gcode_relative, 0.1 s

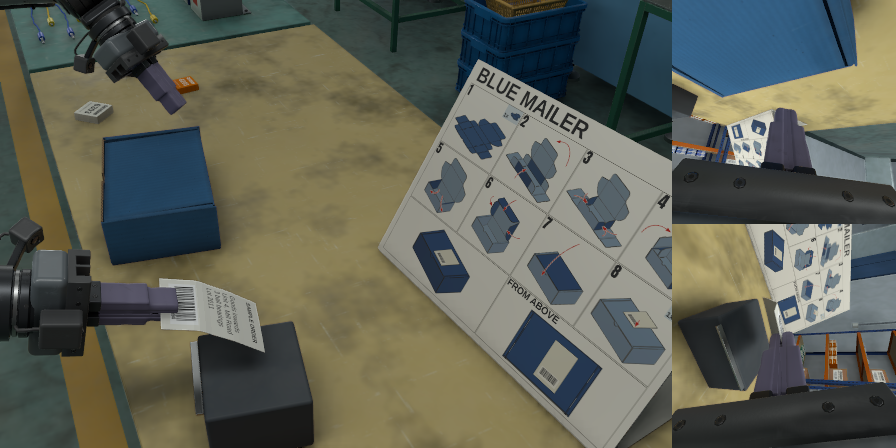R 737 -298 1009, 91 32 -28, 27 7 96, 0. L 645 144 1006, 62 -26 -74, 39 92 0, 0. Base. Camera 928 -792 1489, -3 80 -60, 100 4 0

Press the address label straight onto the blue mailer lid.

T1 G91 G1 X-9.6 Y20.7 Z-0.5 A0.0 B0.0 C0.0 S0.7
T2 G91 G1 X0.0 Y0.0 Z0.0 A0.0 B0.0 C0.0 S0.2
